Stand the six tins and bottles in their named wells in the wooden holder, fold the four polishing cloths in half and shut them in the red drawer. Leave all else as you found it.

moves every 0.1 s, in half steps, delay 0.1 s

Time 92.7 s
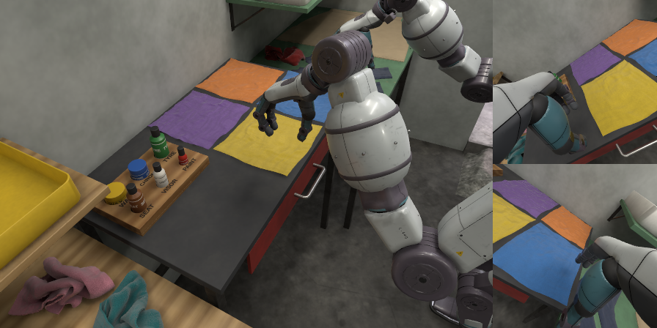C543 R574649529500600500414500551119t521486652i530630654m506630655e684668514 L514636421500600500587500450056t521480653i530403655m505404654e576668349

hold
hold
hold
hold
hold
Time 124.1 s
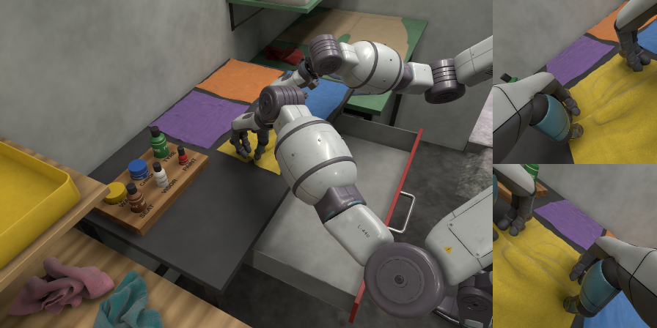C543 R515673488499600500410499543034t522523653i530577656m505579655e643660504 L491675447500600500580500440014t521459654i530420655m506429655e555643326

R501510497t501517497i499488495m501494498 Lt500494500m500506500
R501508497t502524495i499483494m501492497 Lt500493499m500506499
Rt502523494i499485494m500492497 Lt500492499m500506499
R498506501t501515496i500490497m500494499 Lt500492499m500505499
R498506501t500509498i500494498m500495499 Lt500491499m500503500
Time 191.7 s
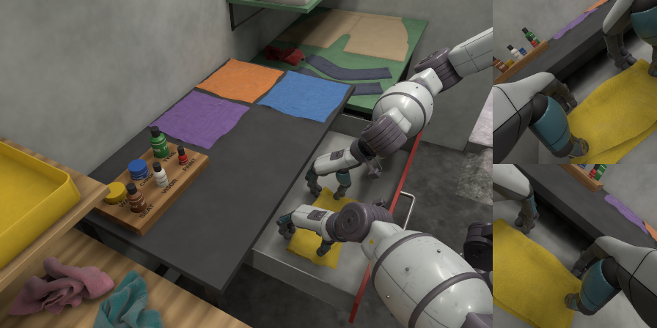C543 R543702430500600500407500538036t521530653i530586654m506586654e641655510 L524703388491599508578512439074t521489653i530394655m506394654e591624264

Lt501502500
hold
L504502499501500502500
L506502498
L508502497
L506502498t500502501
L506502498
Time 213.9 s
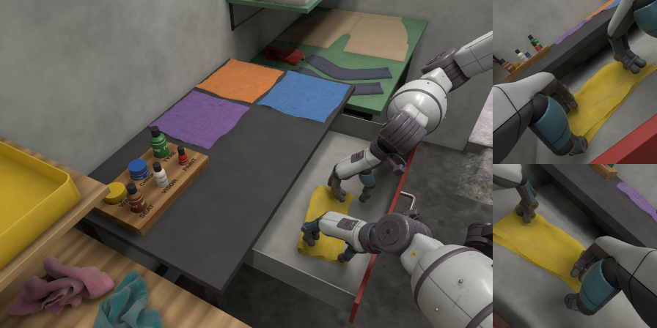C543 R562703427512599495407513534036t521530653i530586654m506586654e649658512 L538703382486598512577518439062t521483653i530401655m506400654e604621256

R514500493500512500500
R512500493500512500500
R509502497
R505502496499506498500
hold
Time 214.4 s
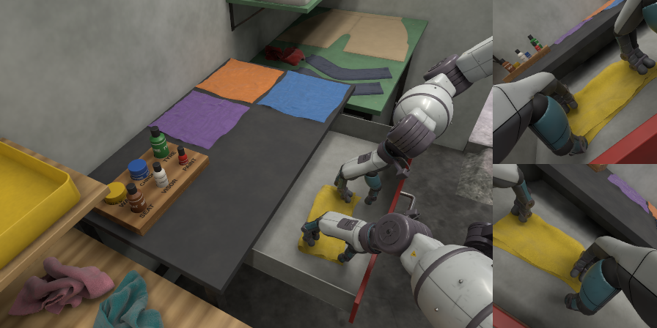C543 R565703425511599495410512542036t521530653i530586655m506586654e651661509 L538703382486598512577518439062t521483653i530401655m506400654e604621256

hold
hold
R500496500 L497498499
R500488500 L497490499
R498472501 L498476501
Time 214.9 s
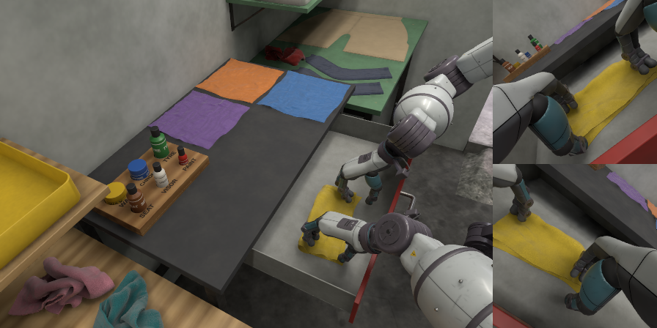C543 R565702425512599494411513543036t521530653i530586655m506586654e651661509 L538702382486598512577518439063t521484653i530401655m506400654e604621256

R496460501501500502500 L497464503t500499500
R494452506503498503500e483484511 L496454508499500498500
R490452512505496507500e483480517 L494452513497500497500
R487452517505494509500e486478520 L493452515496500495500
R489456517505494509500e490480520 L493454517495500493500
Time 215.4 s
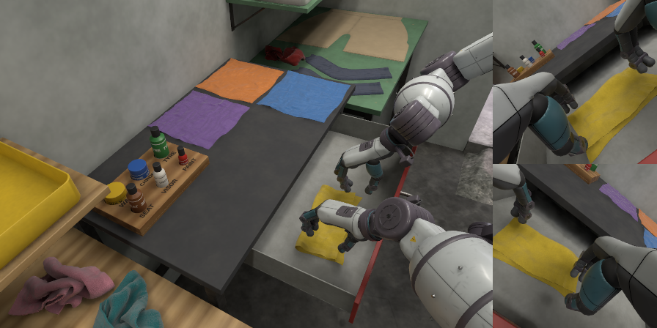C543 R563692426508600496410509542036t521530653i530586655m506586654e647658510 L537692384487599510578517439063t521484653i530401655m506400654e599615255

R489456517503494509500e490478520 L493454517496500495500
R490460514503494509500 L495458515496500495500
R493470511505496507500 L498470511496500495500
R494480506504498505500 L496480508
R497492503
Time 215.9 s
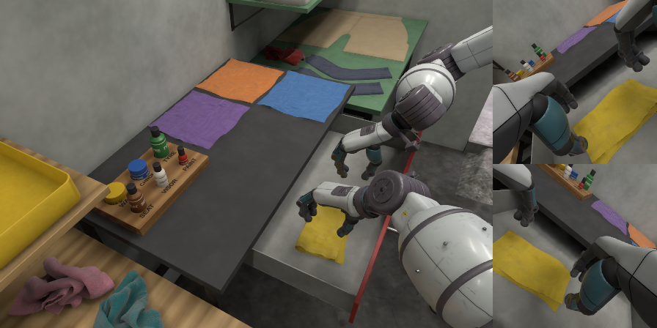C543 R560681430500600501407500538036t521530653i530586655m506586654e645653515 L535682388491599507578511439063t521484653i530401655m506400654e590610257

L498498501
hold
hold
R500498500t500498500i500502499m500502500 L501496502t500501500i500498500m500498500
R499494503t500494500i500505499m500505500 L499492503t500505500i500495500m500495500
R497488503501500502500t500491500i500508500m500508500 L499488504t500506500i500494500m500494500
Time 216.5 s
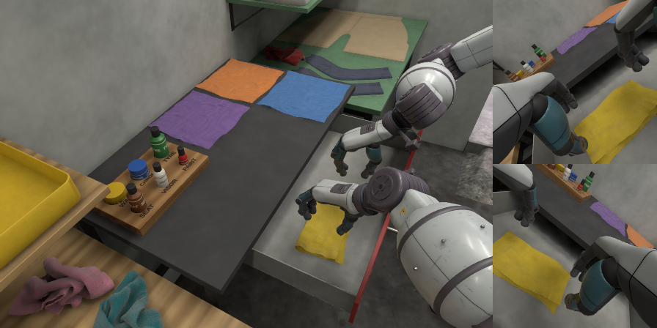C543 R560680431500600501407500538040t521528653i530588654m506588654e645653515 L535681388491599507578511439066t521485653i530398655m506398654e590610257

R498486505t500490500i500510500m500510500 L499486504t500505500
R496482506499500504500t500489500i500511500m500511500 L498482507
R496478508499500504500t500489500i500511500m500511500 L496476508m500499500
R495472510502500506500t500491500i500508500m500508500 L497470510497502499500
R492466513502500506500e490480514 L496462512
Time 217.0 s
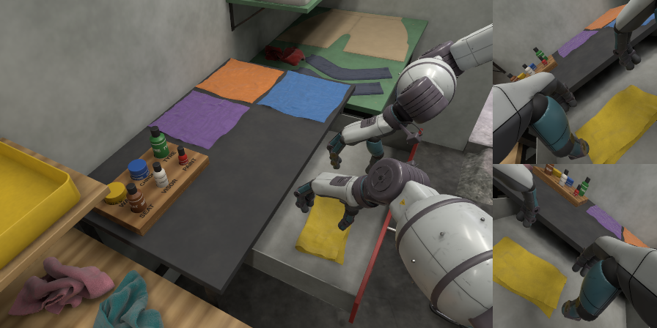C543 R559675432496600501407496538072t521512653i530604654m506605654e644651517 L535675390491599506578511438075t521490653i530395655m506394654e588609258

R490458519503500508500 L495456517
R487456522503500508500 L492454520
R480462528502500506500 L483460530499500498500
R471470536 L473470537
R459482547e496474525 L460482548499500498500
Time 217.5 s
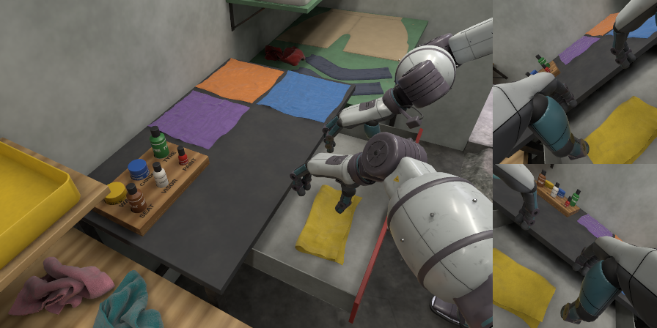C543 R554665439491600503408491538076t521509653i530606654m506606654e642646521 L531665396492600506578509438075t521490653i530395655m506394654e582613264

R449490553499500498500e497472527 L452490556499500496500
R446494558499500496500e499474526 L445492560497500497500
R444494558497500497500e500476523 L446492562497500497500
R444494558497500497500 L448494561
R444492558499500496500 L448492561497500499500
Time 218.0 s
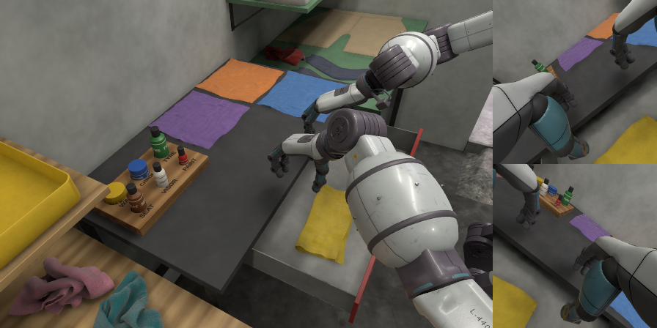C543 R541663453494600502408494538076t521509653i530606654m506606654e641639527 L518663411496600504578506438075t521490653i530395655m506394654e572631283

R446494558 L447492560497500499500
R444494558499500498500e495474517 L445492560497500499500
R447496560497500499500e495474517 L445494560499500496500
R445492560497500499500 L446492562
R447494560499500496500 L448496561497500499500
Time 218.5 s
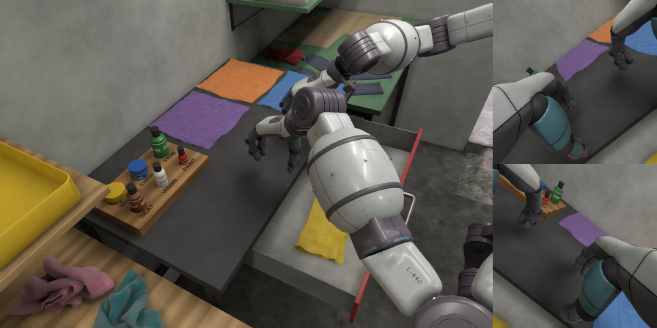C543 R527662468498600501407498538076t521509653i530606654m506606654e639633531 L504661427499600501578502438075t521490653i530394655m506394654e561638304

R444494558 L447494560497500499500
R444494556499500498500 L444494558
R443498555497500499500e482476504 L444496556499498498500
R442498551 L441498553
R437500550 L437500550
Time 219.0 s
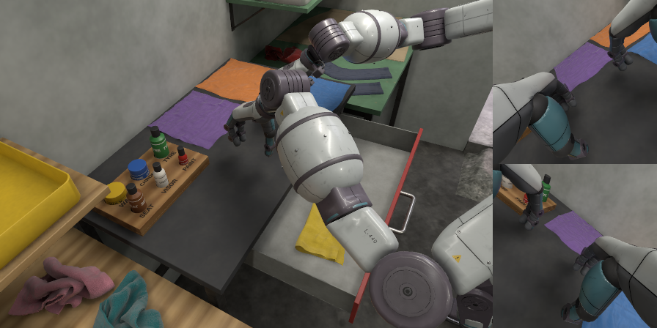C543 R512660483501600499407501538076t521509653i530606654m506606654e634628531 L490660441501600499578499438075t521490653i530394655m506394654e552639324

R436504546 L434504547
R435504545 L434504547
R435504545e468480488 L433502545501500502500e477484559
R435504545 L436502546e477482559
R436504546 L434504547e479482561
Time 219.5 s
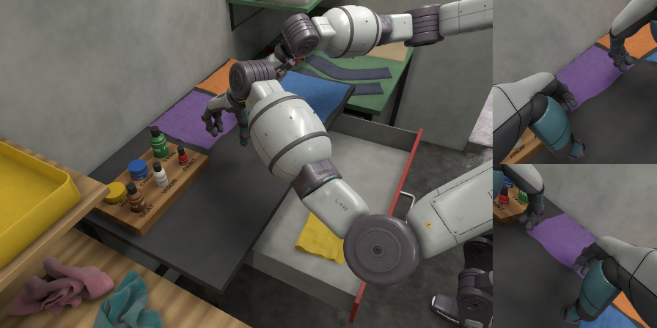C543 R497661493501600499407501537076t521509653i530606654m506606654e628624528 L474661453501600499578498438075t521490653i530394655m506394654e547637338

R435504545 L434506547
R435504545 L433504545
R435502545 L436502546
R435502545 L436504546
R437502544 L438504546
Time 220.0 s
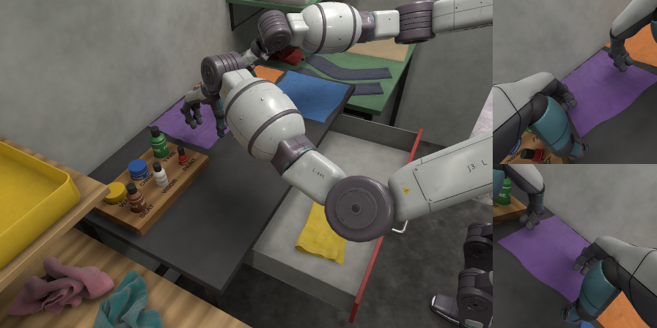C543 R481662505501600499407501537076t521509653i530606654m506606654e618619522 L458662465501600499578498438075t521490653i530394655m506394654e542632356

R441504543e458470471 L440504541
R446506539e459470468 L444504539
R450506533503500503500e462472465 L448508534
R456512526e463478462 L455514529
R463518522 L463522522
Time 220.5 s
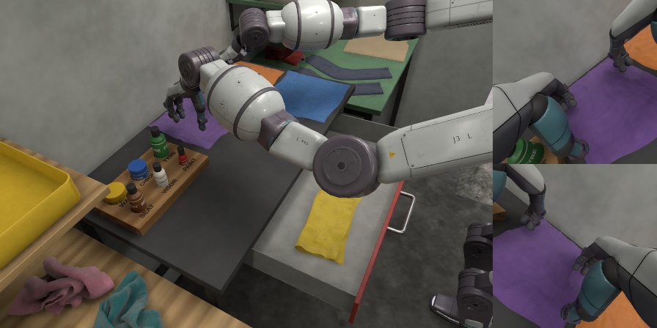C543 R465664516500600499407501537076t521509653i530606654m506606654e605610511 L442663476501600499578498438075t521490653i530394655m506394654e538621377

R470524517 L472526517
R475520513 L477522513
R480516509 L480518509
R486514507 L486516507
R489512506 L489512506
